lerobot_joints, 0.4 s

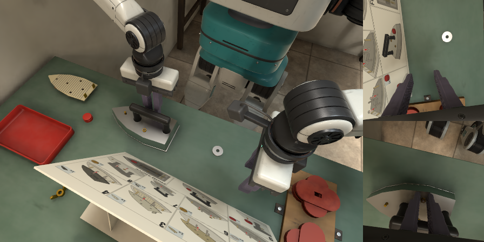R joints 103 34 -110 115 -88 73 -113, 400 -115 54, 4 1 -100, -21 98 1, 15. L joints 100 43 -97 103 -83 88 -23, 458 187 114, 0 -1 -100, -99 -14 0, 46. Torso joints 316. Base. Camera 666 118 580, -46 -24 -86, -52 85 4
{"right_j1.pos": 103.1, "right_j2.pos": 33.7, "right_j3.pos": -110.3, "right_j4.pos": 114.9, "right_j5.pos": -87.5, "right_j6.pos": 72.6, "right_j7.pos": -112.8, "right_grip.pos": 12, "left_j1.pos": 100.3, "left_j2.pos": 42.7, "left_j3.pos": -97.5, "left_j4.pos": 102.6, "left_j5.pos": -82.6, "left_j6.pos": 87.6, "left_j7.pos": -22.8, "left_grip.pos": 36, "t1.pos": 316.2, "forward.pos": 0.0, "left.pos": 0.0, "turn_left.pos": 0.0}

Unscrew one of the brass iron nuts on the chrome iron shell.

{"right_j1.pos": 103.7, "right_j2.pos": 31.8, "right_j3.pos": -111.0, "right_j4.pos": 114.2, "right_j5.pos": -87.2, "right_j6.pos": 73.0, "right_j7.pos": -82.0, "right_grip.pos": 6, "left_j1.pos": 100.3, "left_j2.pos": 42.7, "left_j3.pos": -97.5, "left_j4.pos": 102.6, "left_j5.pos": -82.6, "left_j6.pos": 87.6, "left_j7.pos": -22.8, "left_grip.pos": 36, "t1.pos": 316.3, "forward.pos": 0.0, "left.pos": 0.0, "turn_left.pos": 0.0}
